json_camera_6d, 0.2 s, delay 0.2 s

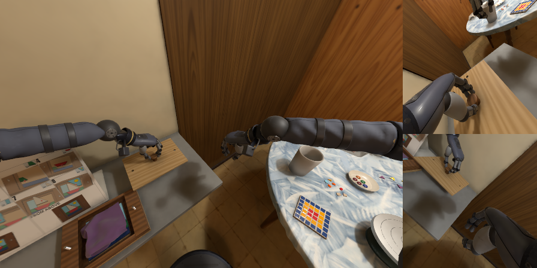R 121 86 557, 0 73 68, -72 -47 51, 21, tips 15 29 124, 24 64 125, 6 64 125, -10 40 66, -22 39 60. L -221 99 620, 0 74 68, -81 39 -43, 23, tips 15 -27 124, 24 -65 126, 6 -65 125, -10 -42 56, -22 -42 51. Base. Camera 615, 0 -73 -68
{"right": {"position": [0.121, 0.086, 0.557], "rotation": [-0.697, 0.488, -0.526, -0.717, -0.473, 0.511], "gripper": 0.021, "thumb": [0.015, 0.029, 0.124], "index": [0.024, 0.064, 0.125], "middle": [0.006, 0.064, 0.125], "ring": [-0.010, 0.040, 0.066], "little": [-0.022, 0.039, 0.060]}, "left": {"position": [-0.221, 0.099, 0.620], "rotation": [0.581, 0.551, -0.598, -0.814, 0.392, -0.429], "gripper": 0.023, "thumb": [0.015, -0.027, 0.124], "index": [0.024, -0.065, 0.126], "middle": [0.006, -0.065, 0.125], "ring": [-0.010, -0.042, 0.056], "little": [-0.022, -0.042, 0.051]}, "base": [0.000, 0.000, 0.000]}

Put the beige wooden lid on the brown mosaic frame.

{"right": {"position": [0.121, 0.086, 0.557], "rotation": [-0.697, 0.488, -0.525, -0.717, -0.473, 0.511], "gripper": 0.021, "thumb": [0.015, 0.029, 0.124], "index": [0.024, 0.065, 0.125], "middle": [0.006, 0.065, 0.125], "ring": [-0.010, 0.040, 0.066], "little": [-0.021, 0.039, 0.060]}, "left": {"position": [-0.226, 0.169, 0.544], "rotation": [0.579, 0.544, -0.607, -0.815, 0.385, -0.433], "gripper": 0.008, "thumb": [0.017, -0.048, 0.118], "index": [0.022, -0.053, 0.122], "middle": [0.006, -0.056, 0.122], "ring": [-0.010, -0.043, 0.056], "little": [-0.021, -0.042, 0.051]}, "base": [0.000, 0.000, 0.000]}
